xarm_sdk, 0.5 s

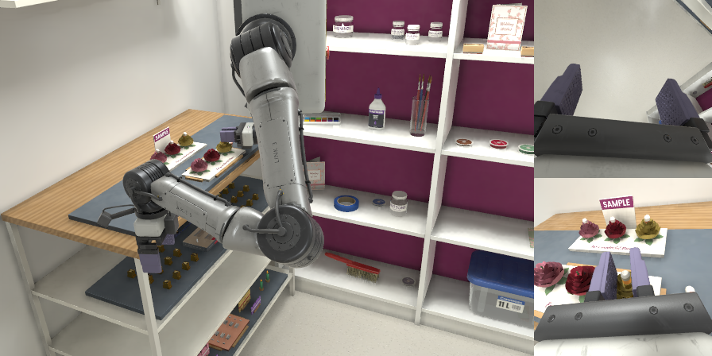R 250 -373 91, 100 -3 -4, -3 -100 0, 20. L 266 363 112, 0 0 -100, 0 -100 0, 94. Base. Camera -79 1251 742, 10 -89 -45, -99 -10 -4
right.set_servo_cartesian([250.2, -373.2, 91.4, -179.1, -88.0, -2.5])
right.set_gripper_position(178)
left.set_servo_cartesian([266.5, 363.0, 112.0, 180.0, 0.0, 0.0])
left.set_gripper_position(850)
base.move(0.0, 0.0, 0.0)

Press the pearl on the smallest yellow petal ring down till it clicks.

right.set_servo_cartesian([255.8, -373.5, 101.0, -179.5, -88.0, -2.0])
right.set_gripper_position(173)
base.move(-0.2, 0.0, 0.0)
